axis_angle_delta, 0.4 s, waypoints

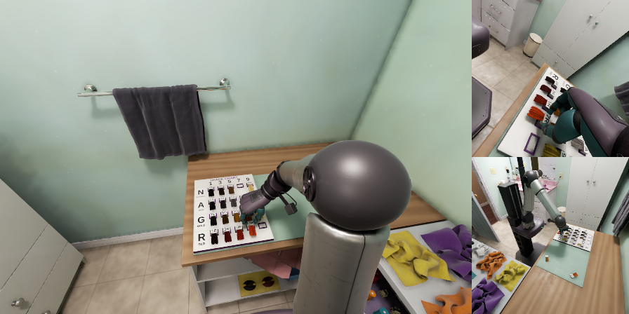R 404 66 56, 0 0 -100, -8 100 0, 8, tips 15 30 124, 15 63 125, 6 45 63, -10 43 56, -22 42 51. Base. Camera 28 147 639, 79 -6 -61, -7 -100 0

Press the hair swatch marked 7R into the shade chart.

position: 0.0 -0.2 -0.3; rotation: -0.02 0.06 -1.00 0.1; gripper: 0.0; thumb: 0.1 1.6 -0.5; index: 0.2 -1.5 -0.5; middle: 0.0 0.0 0.0; ring: 0.0 0.0 0.0; little: 0.0 0.0 0.0
